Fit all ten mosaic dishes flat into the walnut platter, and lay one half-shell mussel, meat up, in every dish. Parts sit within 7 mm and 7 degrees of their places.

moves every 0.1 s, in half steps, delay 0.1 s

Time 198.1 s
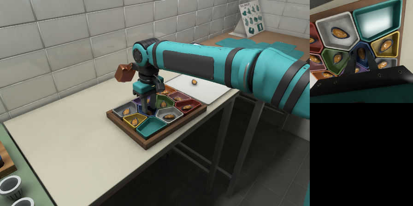C535 R494619421500600500427500431031

R568464582500522500500
R583480603500530500500
R593492614500536500500
R595496616501540499505
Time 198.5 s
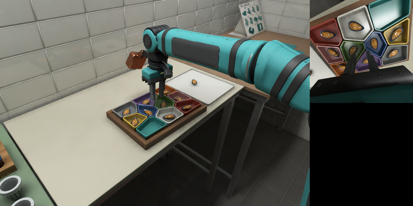C535 R504612434500600500420500440031

R597498615501544499500
R595498616501546499500
R595498616501546499500
R595500616501544499500
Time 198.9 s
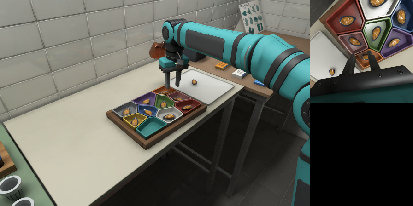C535 R520612454500600500407499463036

R595500616501542499500
R594500615501540499500
R590508611501536499500
R583518601501530499500
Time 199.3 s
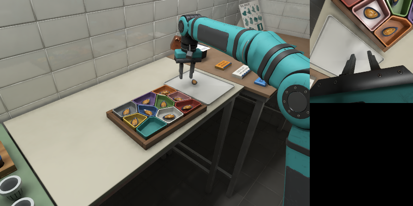C535 R537612475500600500401500489036

R559530573501520499500
R536534543501512499500
R515524516501506499500
hold
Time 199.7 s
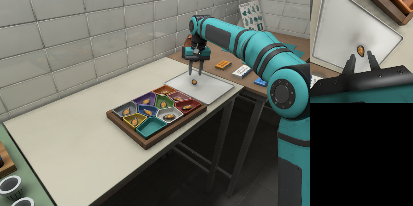C535 R548616490500600500400500503036

hold
R499498499500500500500
hold
R499500499
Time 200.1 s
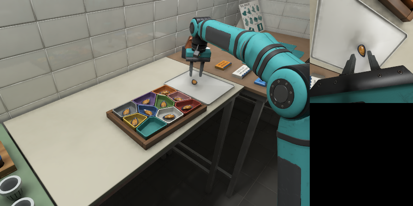C535 R549618491500600500400500505036

R500510497
R500524497
R500536497
R500542497
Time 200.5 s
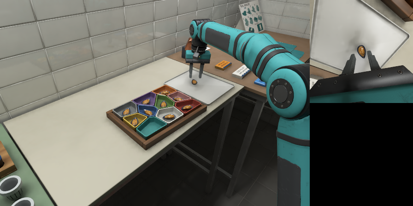C535 R549621491500600500400500505036

R500538497
R500528497
R500516497
hold
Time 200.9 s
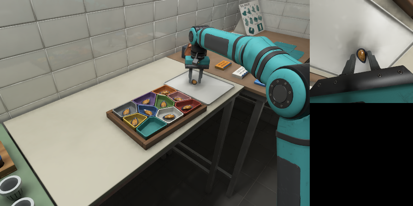C535 R549628491500600500400500505036

R499500499
hold
R499498499500498500497
hold
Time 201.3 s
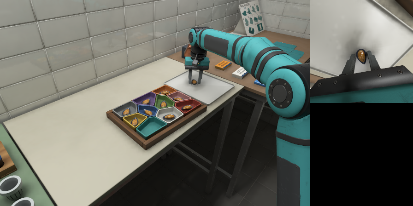C535 R549629491500600500400500504036

R500496497500500500497
hold
R500496497500500500497
hold
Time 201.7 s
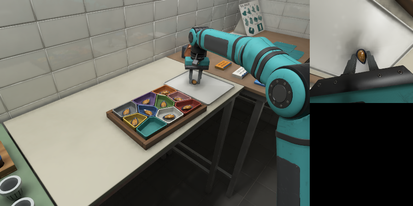C535 R549629491500600500400500504028

R500498497500500500497
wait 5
R499498496
R497498494
hold
hold
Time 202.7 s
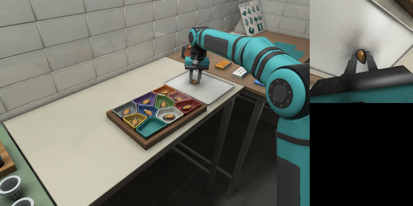C535 R549629491500600499400500504028

hold
R500488497
R500478497
R500464497
R499456496500498500500
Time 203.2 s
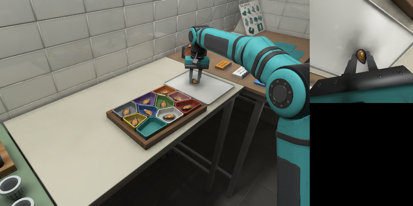C535 R549627491500600499400500504028

R493442484500488500500
R482432467500476500500
R462438431501458499500
R444454398500442500500
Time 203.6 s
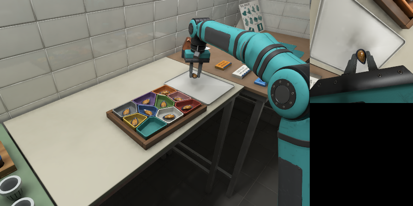C535 R548619489500600499400500498028

R433474378500428500500
R430488376501420501500
R430496376501414501500
R432498377499412501500
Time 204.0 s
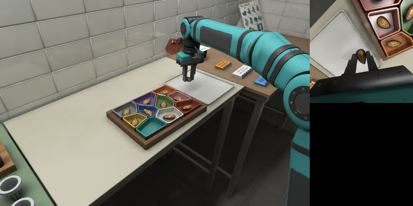C535 R536613467501600500412501453028

R433498378499410501500
R433498381499408501500
R433498381500408500500
R433498381500408500500
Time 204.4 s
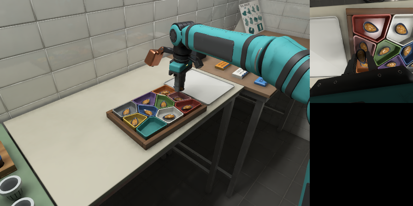C535 R524613446500600500450501413028

R433498381499408501500
R432498380499410501500
R432498377497414500500
R430500373497418500500
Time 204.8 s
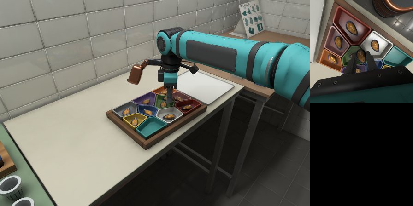C535 R514613428500600501497501400028

R430504376499426501500
R434508383499436501500
R449516407499454501500
R464522437499470501500
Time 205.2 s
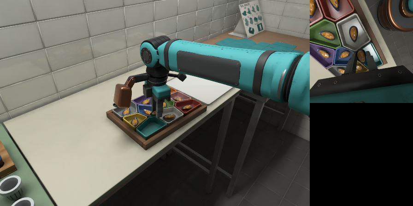C535 R500614404500600501546500411028

R482518467
R493510487499494501500
hold
R501498499
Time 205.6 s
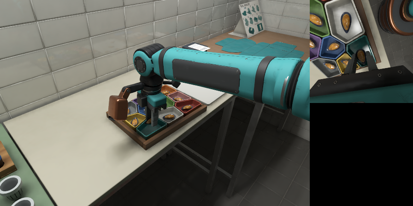C535 R497617399500600500554500416028

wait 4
R503498500
hold
hold
hold
R501508499500504500500
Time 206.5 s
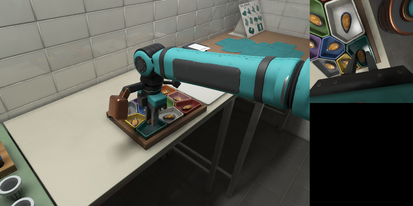C535 R497617399500600500554500416028

R501520499500508500500
R501532499500508500500
R501536499
R501532499
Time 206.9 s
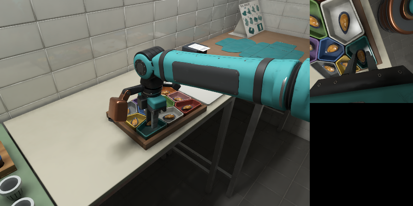C535 R497620399500600500551500414028

R501524499
hold
hold
hold
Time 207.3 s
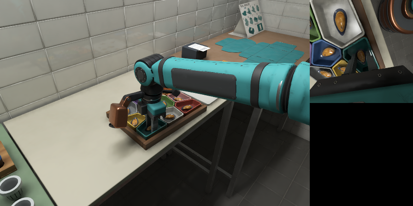C535 R497626399500600500551500414028

R501498499500502500503
hold
hold
hold
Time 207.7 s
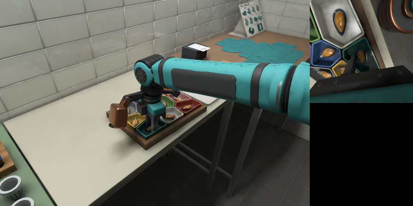C535 R497626399500600500550500413031

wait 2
R503484500
R503468500
R501448499
R501434499
R507414493
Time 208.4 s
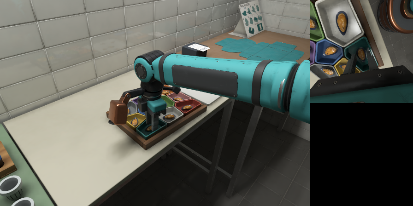C535 R497621399500600500550500413031

R516398485
R530390471
R540394461
R546410456
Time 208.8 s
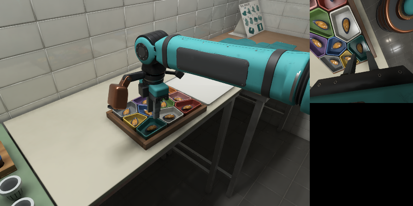C535 R499605397500600500550500413031

R543428458500500500540
R533452468500500500540
R522470479500500500540
R512486489500500500540
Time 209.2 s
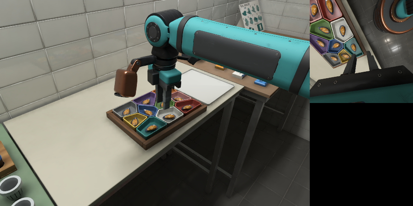C535 R507591390500600500550500413031

R506494494499500499540
R503498497499500499522
hold
hold
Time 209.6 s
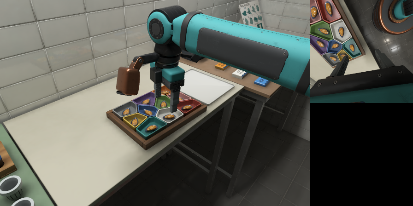C535 R508590388500600500550500414080

hold
hold
hold
hold
